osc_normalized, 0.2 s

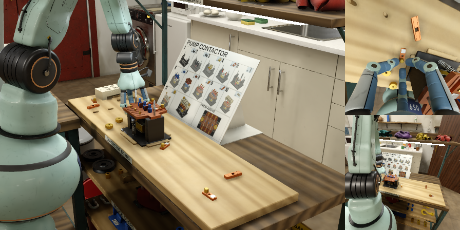R 338 136 66, 8 -5 -100, -21 -98 4, 18, tips 0 -17 147, 14 8 146, -15 9 147. Base. Camera -238 -1069 589, 48 79 -37, 86 -52 0

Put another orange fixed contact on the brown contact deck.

[0.003, 0.001, -0.078, 0.000, 0.000, 0.000, 0.75, 0.000, 0.000, 0.000, 0.000, 0.000, 0.000, 0.000, 0.000, 0.000, 0.000, 0.000, 0.000]
